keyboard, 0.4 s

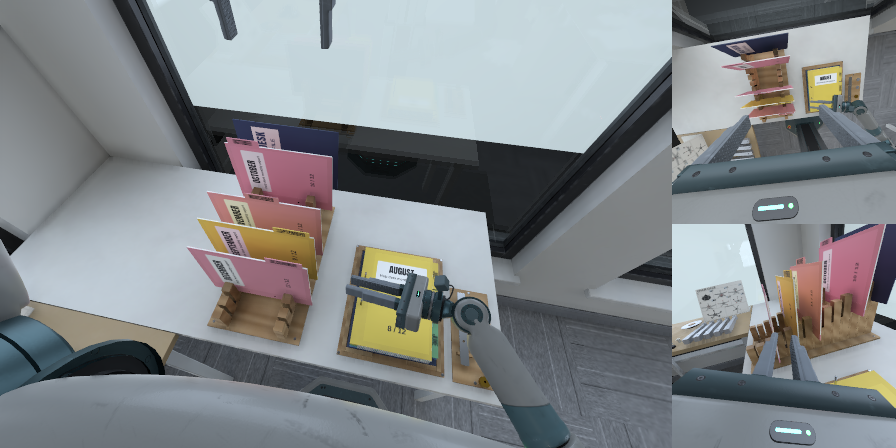R 42 643 275, -91 21 35, 40 32 86, 23. L -81 162 438, 0 100 0, 98 0 -20, 128. Base. Head 12 54. Camera 818, 0 82 58, 100 0 0

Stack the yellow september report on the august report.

R> a29 r5 w39 i7 q10 l10
